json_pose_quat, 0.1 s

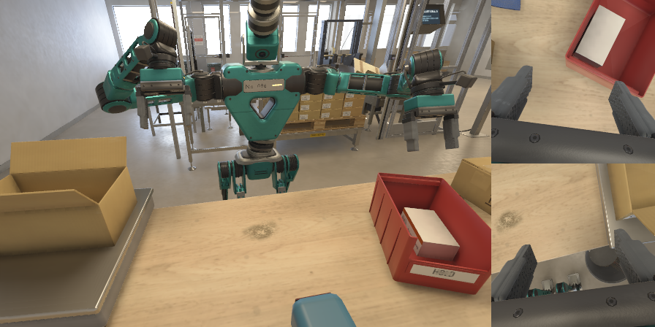R 412 -318 268, 45 -4 -89, -9 -100 0, 94. L 527 332 194, 49 -4 -87, -9 -100 -1, 92. Camera 990 -219 443, -87 14 -47, 17 99 -2
{"right": {"position": [0.412, -0.318, 0.268], "rotation": [0.010, 0.972, -0.041, 0.232], "gripper": 0.094}, "left": {"position": [0.527, 0.332, 0.194], "rotation": [0.007, 0.966, -0.044, 0.256], "gripper": 0.092}}

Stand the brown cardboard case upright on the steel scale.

{"right": {"position": [0.411, -0.317, 0.268], "rotation": [0.009, 0.972, -0.041, 0.230]}}
